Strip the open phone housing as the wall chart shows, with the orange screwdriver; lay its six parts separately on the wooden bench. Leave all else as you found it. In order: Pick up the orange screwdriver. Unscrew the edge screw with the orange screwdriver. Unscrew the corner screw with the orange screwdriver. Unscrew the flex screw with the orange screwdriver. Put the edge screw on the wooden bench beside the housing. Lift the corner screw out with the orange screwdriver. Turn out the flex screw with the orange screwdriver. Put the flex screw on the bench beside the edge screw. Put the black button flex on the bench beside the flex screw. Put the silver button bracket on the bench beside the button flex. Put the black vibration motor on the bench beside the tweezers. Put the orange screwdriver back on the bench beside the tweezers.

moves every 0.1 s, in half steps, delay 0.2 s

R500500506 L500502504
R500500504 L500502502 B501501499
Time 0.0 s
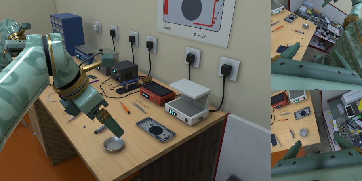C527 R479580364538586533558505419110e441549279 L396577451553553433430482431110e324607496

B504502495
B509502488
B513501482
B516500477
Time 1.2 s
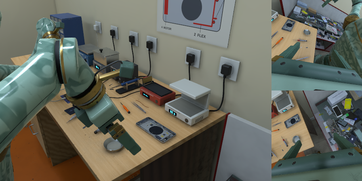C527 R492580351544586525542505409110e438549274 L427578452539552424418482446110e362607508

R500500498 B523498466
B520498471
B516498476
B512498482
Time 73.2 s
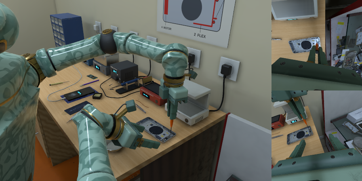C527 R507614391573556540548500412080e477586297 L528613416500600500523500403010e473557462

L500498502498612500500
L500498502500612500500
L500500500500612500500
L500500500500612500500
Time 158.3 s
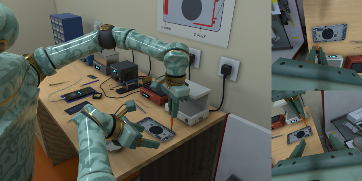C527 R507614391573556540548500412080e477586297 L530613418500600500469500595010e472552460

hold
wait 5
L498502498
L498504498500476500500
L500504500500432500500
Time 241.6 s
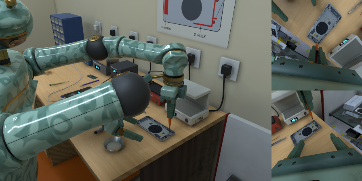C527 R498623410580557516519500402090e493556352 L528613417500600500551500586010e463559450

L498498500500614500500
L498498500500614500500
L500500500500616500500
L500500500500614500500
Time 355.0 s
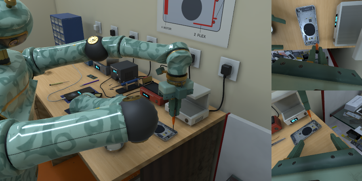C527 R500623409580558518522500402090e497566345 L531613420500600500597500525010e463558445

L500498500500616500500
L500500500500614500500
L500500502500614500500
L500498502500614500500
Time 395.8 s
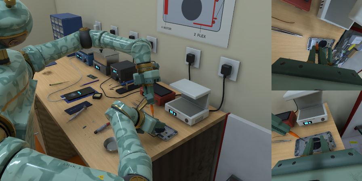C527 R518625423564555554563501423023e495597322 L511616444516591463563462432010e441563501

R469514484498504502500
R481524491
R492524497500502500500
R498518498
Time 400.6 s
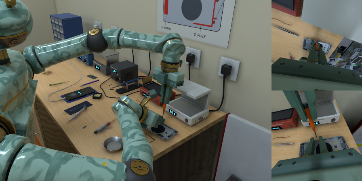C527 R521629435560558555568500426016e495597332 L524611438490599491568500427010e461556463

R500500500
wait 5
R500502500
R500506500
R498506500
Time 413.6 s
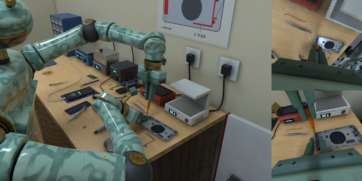C527 R504627439560557555568500426018e494599340 L509611444490599491568500427010e451551483

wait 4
R500504498 L492500493
R500506498 L481500483
R498504498 L477500479
L477502479
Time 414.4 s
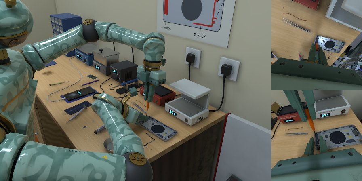C527 R504628439560557555568500426018e494599339 L508612443490599491568500427010e451551483

L479506481
R500500500 L485508485
L492506493
hold
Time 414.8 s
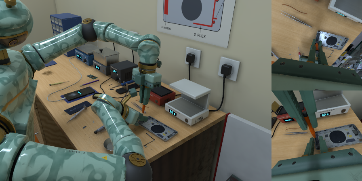C527 R504628439560557555568500426018e494600339 L504612438490599491568500427010e450550484

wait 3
R500500500
R500502500
R500504498
R500504498
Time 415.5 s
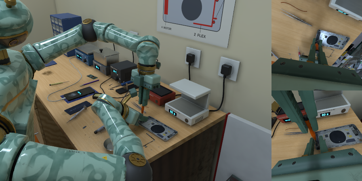C527 R504629439560557555568500426018e494600339 L503613438490599491568500427010e450551485

R498504500
R498504500
R498506500
R500500500
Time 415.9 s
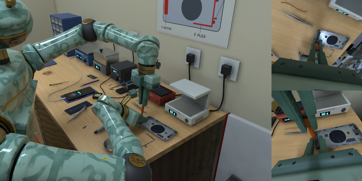C527 R504629438560557555568500426018e494600339 L503613438490599491568500427010e450551485

hold
hold
hold
hold
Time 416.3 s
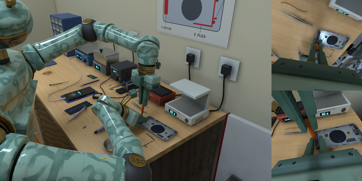C527 R504629438560557555568500426018e494600339 L503613438490599491568500427010e450551485

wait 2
L500500500
L500502500
L500504500
L498506500
L498506500
L500506500
L500506500
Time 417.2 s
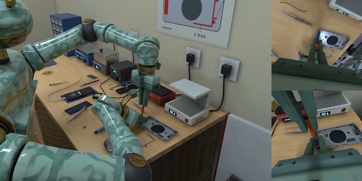C527 R504629438560557555568500426018e494600339 L503614438490599491568500427010e450551485

L500500500
hold
hold
hold
hold
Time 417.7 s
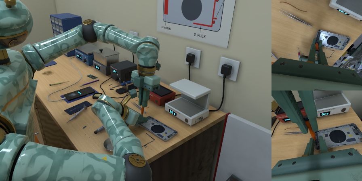C527 R504629438560557556568500426018e494600339 L503614438490599491568500427010e450551485

hold
R500502500
R500504500
L502500502
L502500504
L504500504
L504498504
L504496504
hold
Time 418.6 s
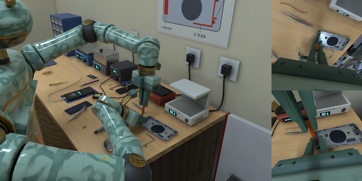C527 R504629438560557556568500426018e494600339 L504614439490599491568500426010e451552485

L502496502
L502494502
L504494502
L504494502
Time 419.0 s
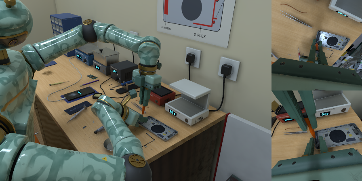C527 R504629438560557556568500426018e494600339 L504614439490599490568500427010e451551484

hold
hold
hold
R498504500500500500495
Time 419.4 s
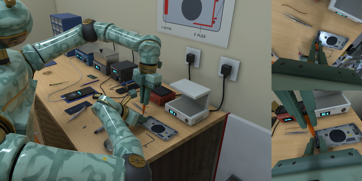C527 R504629438560557556568500426018e494600339 L504613439489599490568500427010e451551484

R498502502
R500502502498500500496
hold
R500502500500500502496 L500500500
R498502500500500502500
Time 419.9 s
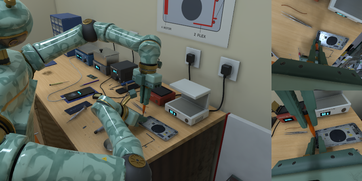C527 R504629439561557556568500426012e494600339 L504613439490599491568500427010e451551484

hold
hold
R500498500 L498496498
R500494500 L498490498
R500488500 L498482498
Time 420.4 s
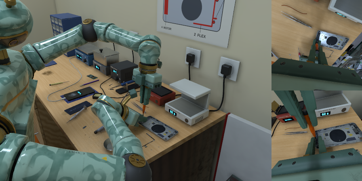C527 R504629439561557556567500426012e494600339 L504613439490599491568500427010e451551484

R498486500 L498476498
R498486500 L500474500
R500488500 L502472504
R500488500 L515468513
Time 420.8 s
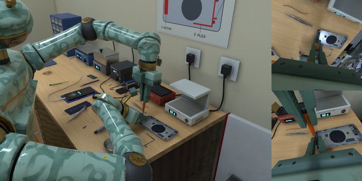C527 R504628439560557556568500426012e494599340 L504609439490599491568500427010e450549484

R500490500 L523466523
R500494500 L528472524
L521478521
L513488513
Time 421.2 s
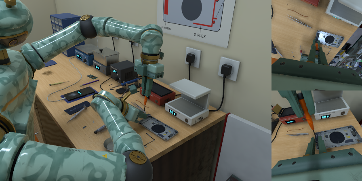C527 R504625439560557555568500426012e494598340 L507603441490599490568500427010e450546482

hold
hold
hold
R494498502 L500498500498486498500
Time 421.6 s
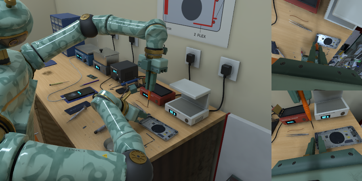C527 R504625439560557555568500426012e494598340 L510600444490599491568500427010e450545480

R486498505 L502496498498472496500
R481500509500500498500 L502496498496466494500
R479500509 L502496500496464494500
R477500511 L502496500494464496500
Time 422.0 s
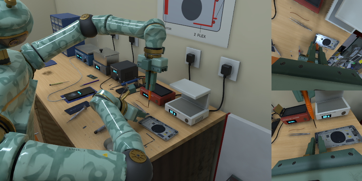C527 R502625440560557555568500426012e494598341 L510600444493599489577498436010e450545482

R475500512 L502496500494462496500
R475502512 L502496498492460497500
R477502509 L502496498492460497500
R480506507 L502496498492462497500
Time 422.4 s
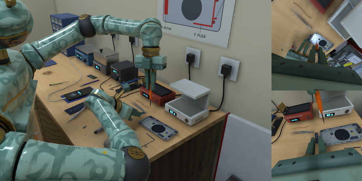C527 R498625442561557555568500426012e493599345 L511599444500599483591493459010e448546486

R484510507 L502494500490462499500
R488514507 L502494500490460499500
R492514504500498498500 L502494500488462499500
L502496498488464499500
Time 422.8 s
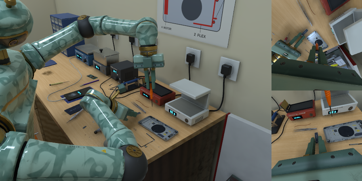C527 R494627444561557555567500426012e492601348 L511598444507597478599490487010e445548491

L502496498488466499500
L502496498490466501500
L502496500490468501500
L500496500492480500500
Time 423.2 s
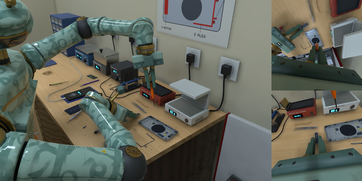C527 R493628444561557556568499427012e491602348 L512598444515595473598489514010e443550495

L500498500
hold
hold
hold
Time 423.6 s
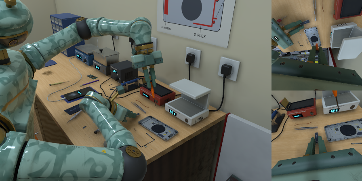C527 R493628444561557556568499427012e491602348 L512597444518594471596490526010e441551497

R500502500
R500506500
R498508500
R498508500
R500508500
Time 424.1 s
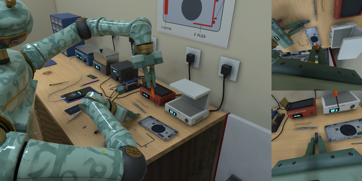C527 R493629444561557556568499427012e491602348 L512597444518594471596490526010e441551497

R500506500
R500506500
R500508500
R500508500
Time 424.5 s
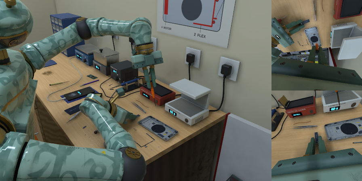C527 R493630444561556556568499427012e491603348 L512597444518594471596490526010e441551497

R500500500
R498500498
hold
hold
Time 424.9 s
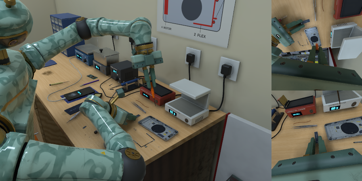C527 R493631444561556556568500427012e491604348 L512597444518594471596490526010e441551497

R500500500
hold
R500500500500500500511
hold
hold
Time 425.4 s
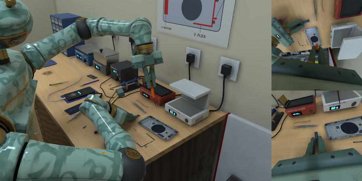C527 R493631444561557556568499427012e491604348 L512597444518594471596490526010e441551497

hold
R500492500
R500482500
R500472500
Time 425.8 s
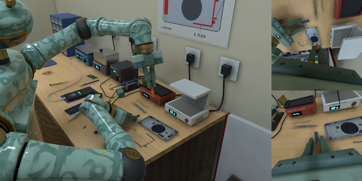C527 R493631444561556556568499427023e491604348 L512597444517594471596490526010e441551497

R500468498502502502503
R501470486511508515500
R506472472520514529500
R512474463524518537500
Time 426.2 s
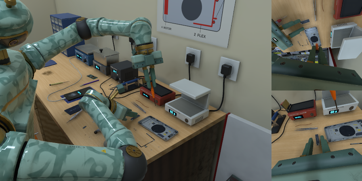C527 R493625444560557556567501426026e492602348 L512597444518594471596490526010e441551497

R514470461525520541503
R516466463525522545500
R518462465525526547500
R522458467523528549500
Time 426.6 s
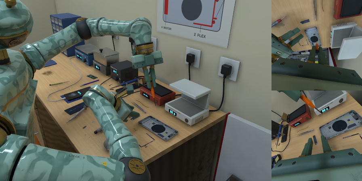C527 R495619436551562559553532421029e493603339 L512597444518594471596490526010e441551497

R524456472523530553504
R527454478524532557500
R527454484522534559500
R529456490518534557500
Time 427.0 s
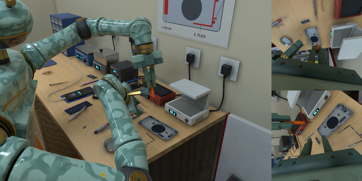C527 R500611429539568561519559422033e494601331 L512597444518594471596490526010e441551497

R530458494515534555500
R528460500514536557500
R526462504512536557503
R523466509510536558500
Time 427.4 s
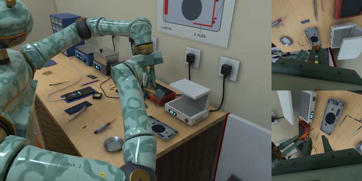C527 R506602427525574563473567431033e496595329 L512597444518594471596490526010e441551497

R521474511507536556500
R519480515505536552500
R517484515501534548500
R511490515499532546500
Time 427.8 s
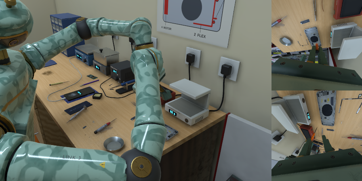C527 R511595429509577563431551448036e497589331 L512597444518594471596490526010e441551497

R509494513499530544500
R505500514499528540500
R503504512496526536500
R499506512497516522500
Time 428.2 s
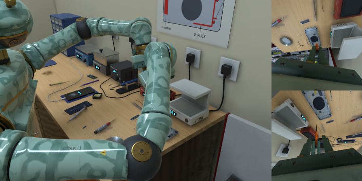C527 R513594433497579562409523466036e498584336 L512597444518594471596490526010e441551497

R499506510
hold
R500502502
hold
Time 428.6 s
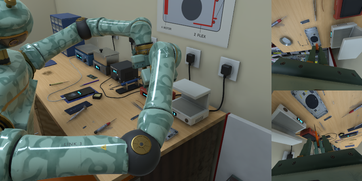C527 R513595435492579561404510475036e498582339 L512597444517594471596490526010e441551497

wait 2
R498506504500500500496
R499514510500500500492
R499520514
R499524518500500500496
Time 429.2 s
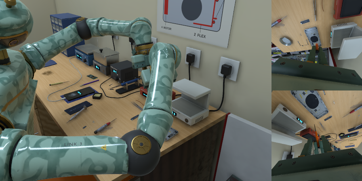C527 R513596436492579561404510475028e498583339 L512597444518594471596490526010e441551497

R499526518
R499526518
R497522516
R499516512
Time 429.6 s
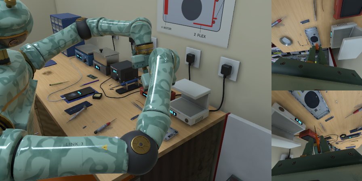C527 R514601439492579561404510475024e497586342 L512597444517594471596490526010e441551497

R498508506
R498502502500498498497
hold
hold
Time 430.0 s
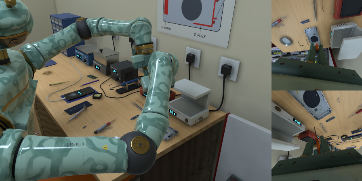C527 R513604442492579561404510475024e496588344 L512597444517594471596490526010e441551497

R500498500502500500479
hold
hold
hold
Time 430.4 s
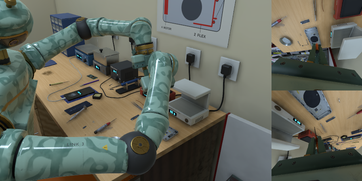C527 R513604442492579561404511474009e496588344 L512597444517594471596490526010e441551497

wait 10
L500500500500500500514
hold
hold
hold
hold
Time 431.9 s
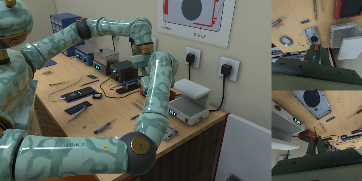C527 R513604442492578562404511474009e496588344 L512597444517594471596490526024e441551497

hold
L498492502
L494478506
L493462510
L489448515
L483446523502502498503
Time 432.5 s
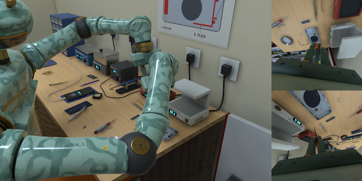C527 R513604442492578562404511474009e496588344 L512594445518594471596490526024e441550497

L476452532504506496500
R496500500497512510500 L471460542508512494504
R492500502494530526500 L465466550511518489500
R486502505492546539500 L460470559517524487503
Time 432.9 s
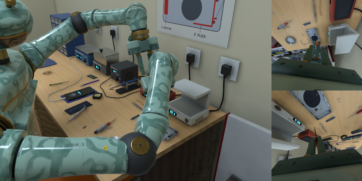C527 R513604442492578562404510475009e496588344 L508584450519594472597487523029e436545499

R480504507491552545500 L458472563525532482500
R476504507489556547500 L456476567529536480503
R473504512487560551500 L452478571533540480500
R469504518485564555500 L451482575535542482500
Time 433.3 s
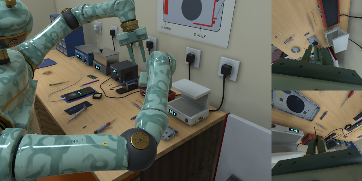C527 R510605443490580560402482508009e497586344 L500578462525595481597475501035e426542505

R467504522484570557500 L451486575539546482500
R465506524482572557500 L450490573543546483505
R460508527482572557500 L450492573545548485500
R458510531479572555500 L452494569545546489500e437524526
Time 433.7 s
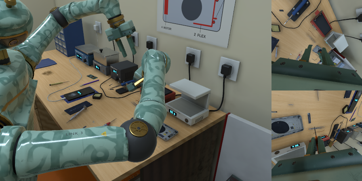C527 R504606447485581557431451553009e497581347 L490575478535593496587466464040e411541513

R458512533479572553500 L456498567544542493500e449538525
R460514535477574554500 L458500561542538495505e453542523
R460518537477576556500 L461500557542536495500e453540519
R462520534477574552500 L465498548538530496503e457536515
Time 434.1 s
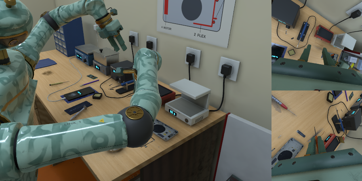C527 R495609453481583553490445583009e495577353 L480574492544589512567476430045e398546518

R464524532477570548500 L469500542530524498500e463536512
R470528530479564545500 L472502536522518501500
R474532528479562541500 L476502530516512501500
R475534522478558537500 L483502519510506501500
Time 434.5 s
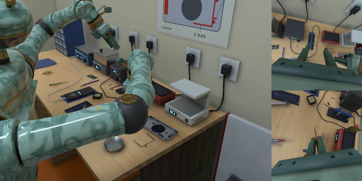C527 R487613461476584550551467580009e493573360 L473574502550583524550494414048e388555522

R479534519478554535500
R485536515484542527500 L498500502502500500503
R491536511493520512500
R493534508
